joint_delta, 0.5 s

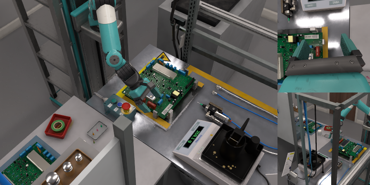R joints 39 41 110 -31 -6 140, 722 -330 124, 71 8 -70, 12 -99 1, 88. Torso joints 744. Camera 1180 -978 1210, -39 48 -79, 79 62 -2

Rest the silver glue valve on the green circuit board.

R345540399574500625504
